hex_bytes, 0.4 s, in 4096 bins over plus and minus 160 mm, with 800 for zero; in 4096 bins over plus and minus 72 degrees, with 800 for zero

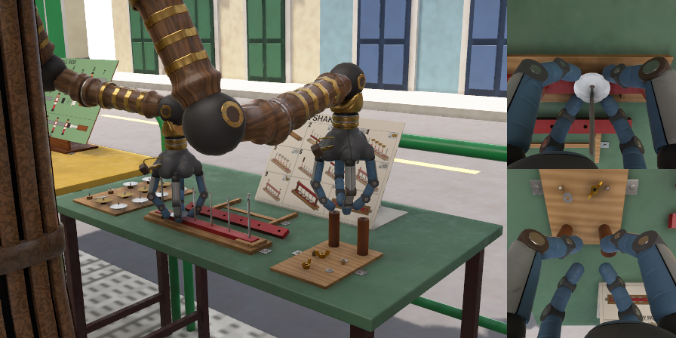R 202 408 1290, 0 100 0, -4 0 100, 39, tips 0 -30 179, 29 0 179, 0 29 179, -29 0 179. L -212 493 1507, 0 100 0, -100 0 -5, 46, tips 0 34 178, 33 1 178, 0 -31 179, -33 0 178. Base. Camera 520, 0 24 97, 100 2 0

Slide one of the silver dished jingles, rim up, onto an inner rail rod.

800800800800800800CBD800800800800800800800800800800800800800800800800800800BD78008458108487FF81080B7BB8187B6800811800800800
